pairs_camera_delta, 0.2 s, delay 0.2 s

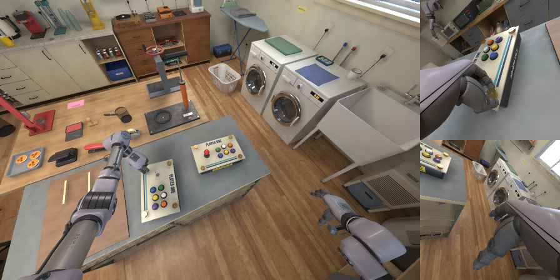R 459 290 600, 0 54 84, 20 -82 53, 96, tips 15 -12 123, 26 105 124, 5 106 125, -16 106 122, -40 102 103. L -393 173 818, 0 54 84, -85 -44 28, 22, tips 15 -28 125, 22 -65 125, 5 -64 125, -12 -41 57, -27 -38 52. Base. Head 11 57. Camera 855, 0 -54 -84

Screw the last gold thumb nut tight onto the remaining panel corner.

R: position x=+0 y=+0 z=+0 | L: position x=+0 y=-2 z=-1 rotation rx=+0.0 ry=-17.7 rz=-27.2 grip=+8 thumb thumb_x=+0 thumb_y=+5 thumb_z=+0 index index_x=+0 index_y=-6 index_z=+0 middle middle_x=+0 middle_y=-5 middle_z=+0 ring ring_x=+0 ring_y=+0 ring_z=+1 little little_x=+0 little_y=+0 little_z=+2 | base forward=+0 left=+0 turn_left=+0.0 | head pan=-0.1 tilt=+0.0
